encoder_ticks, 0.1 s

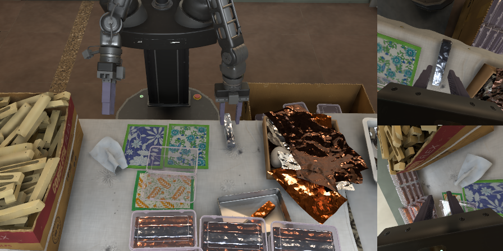R joints -75 58 -74 123 -66 -18 9, 605 -129 211, 71 -4 -71, -70 5 -71, 35. L joints -36 48 -55 115 44 26 -40, 504 262 62, 17 1 -99, -7 100 0, 43. Torso joints 554. Camera 1421 125 1063, -66 -1 -75, -1 100 0
1199,2711,1201,3449,1297,1841,2149,35,1643,2592,1424,3359,2547,2342,1588,43,554

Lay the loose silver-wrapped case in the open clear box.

1199,2711,1201,3449,1296,1841,2149,35,1689,2618,1467,3350,2588,2308,1554,43,554
